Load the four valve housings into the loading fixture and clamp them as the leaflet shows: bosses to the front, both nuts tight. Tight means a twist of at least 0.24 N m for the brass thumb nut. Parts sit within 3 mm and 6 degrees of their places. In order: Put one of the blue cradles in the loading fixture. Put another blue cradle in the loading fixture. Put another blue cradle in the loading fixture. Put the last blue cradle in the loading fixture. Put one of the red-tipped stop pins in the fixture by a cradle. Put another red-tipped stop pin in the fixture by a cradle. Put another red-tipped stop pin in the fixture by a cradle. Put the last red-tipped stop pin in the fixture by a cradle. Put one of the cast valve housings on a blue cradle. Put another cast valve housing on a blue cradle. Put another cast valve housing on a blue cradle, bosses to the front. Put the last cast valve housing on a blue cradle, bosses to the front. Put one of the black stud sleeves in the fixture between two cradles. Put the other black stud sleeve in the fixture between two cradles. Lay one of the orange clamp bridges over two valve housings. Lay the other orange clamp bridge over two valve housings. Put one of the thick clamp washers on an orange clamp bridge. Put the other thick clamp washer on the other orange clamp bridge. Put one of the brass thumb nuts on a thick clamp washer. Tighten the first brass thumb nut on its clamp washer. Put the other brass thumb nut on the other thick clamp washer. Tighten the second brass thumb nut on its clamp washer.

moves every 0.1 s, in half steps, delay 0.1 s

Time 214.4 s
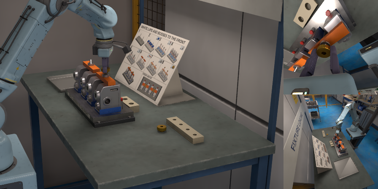C520 R465637684500600500492500400032e431555615

R500504500
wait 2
R494504503500546500500
R486502504499590502500
R484502507500608500500
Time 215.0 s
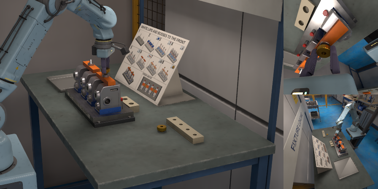C520 R463637684500600500451500413032e428555617

R488502509500610500500
R490502513499608502500
R492500514500610500500
R495500516500610500500
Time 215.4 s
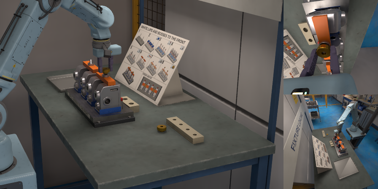C520 R461637686500600500406500466032e423554621

R498500515502610501500
R503500515502608501500
R505500515499610502500
R508500514499612502500
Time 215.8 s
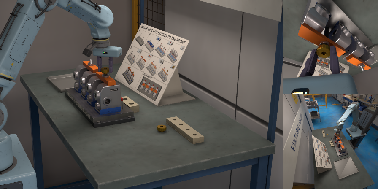C520 R461637690499600500416500554032e419555626

R511500513501616503500
R513500510502616501500
R515500506500614500500
R517500503500612500500
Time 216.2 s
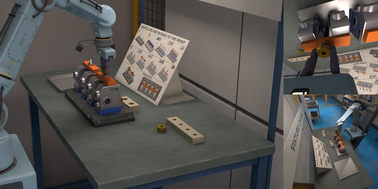C520 R464637692499600500475500597032e416556632

R516500500500616500500
R516500496500618500500
R516500493501620503500e479508525
R513500489501618503500
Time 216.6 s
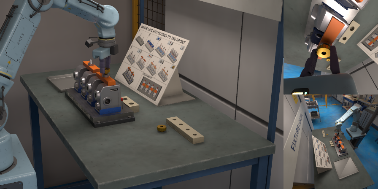C520 R467637691499600501559500581032e412558637

R511500485500618500500
R507500483499618502500
R503500483499620502500
R498500483499618502500
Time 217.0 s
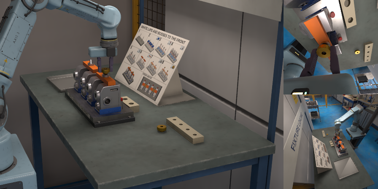C520 R469637688500600501600500493032e407559641

R496500484499616502500
R492500486499612502500
R493500492499574502500
R495500497499530502500
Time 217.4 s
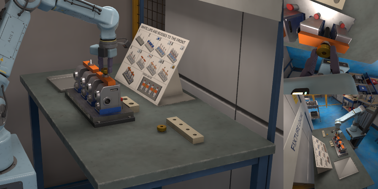C520 R468637685500600500576500435032e401561645

R498500499
hold
R500500500502498501510
R501500498502498501509
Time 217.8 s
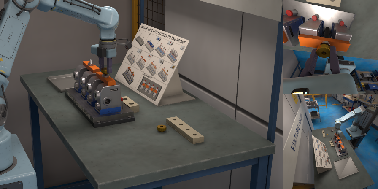C520 R468637685500600501574501433040e401561645

R504500498500494500500
R508500502498456499500
R509500512500410500500
R507500516500386500500
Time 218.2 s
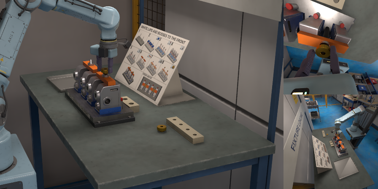C520 R469637686500600500592500461041e404560643

R503500518501378498500
R497500521501378498500
R493498519500382500500
R490500517500382500500
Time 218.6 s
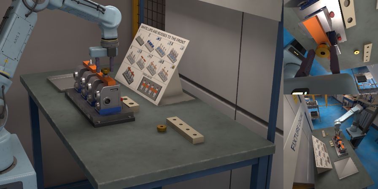C520 R469637690499600500588500548041e411559639

R488500514501382498500
R485500510501382498500
R482500508500380500500
R480500502500380500500
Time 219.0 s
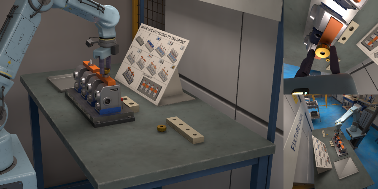C520 R465637693499600501507499600041e415558635

R479500500500382500500
R481500493501384498500
R483502490501384498500
R486500488500388500500
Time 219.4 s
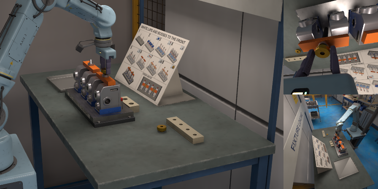C520 R462637691499600501436499576041e418555629

R490500485498388499500
R494500483501388498500
R495500481501388498500
R499500481500392500500
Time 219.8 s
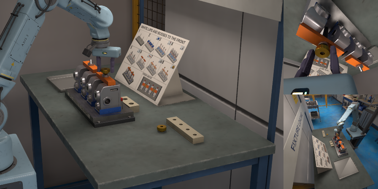C520 R460637687500600500400500493041e421554623

R503500483500394500500
R507500483500394500500
R511500485500394500500
R513502489500394500500
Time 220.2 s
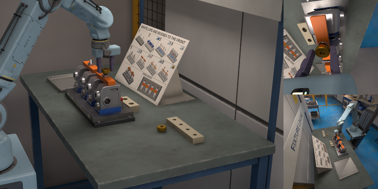C520 R462637684500600500435499424041e426554618

R514502492500396500500
R516500496500400500460
R513500498500428500500
R505500499500470500500
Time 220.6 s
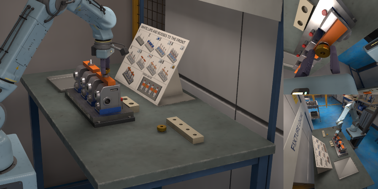C520 R464637683500600500489500401035e431555615

R500500500
R499500497500500500500
hold
R499500497500502500500
